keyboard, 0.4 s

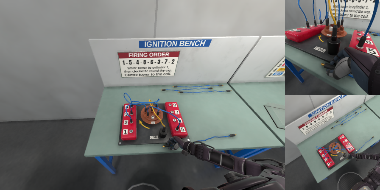R 169 725 257, -58 81 -9, -14 1 99, 7, tips 13 25 104, 13 53 104, 5 37 61, -8 34 55, -18 33 50. Base. Camera 1569, 0 71 70, 100 0 0

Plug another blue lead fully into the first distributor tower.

> f9 s5 z7
